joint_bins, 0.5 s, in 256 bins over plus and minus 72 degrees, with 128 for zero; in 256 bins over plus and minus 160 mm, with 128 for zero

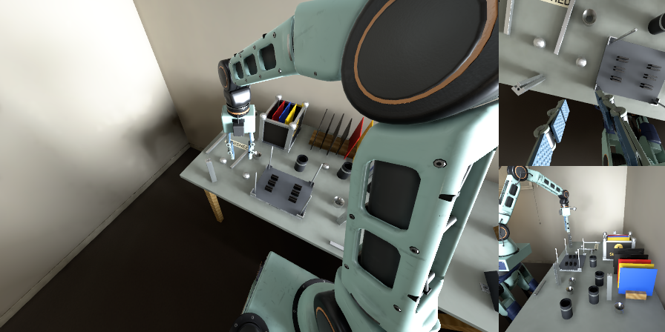R joints -38 25 19 95 -9 62 30, 339 392 243, 0 0 -100, 49 -87 1, 52. Torso joints 389. Base. Head 28 52. Camera -14 170 698, 54 29 -79, 47 -88 0

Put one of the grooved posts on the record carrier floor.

111 157 134 94 116 136 114 96 128 128 128 128 128 128
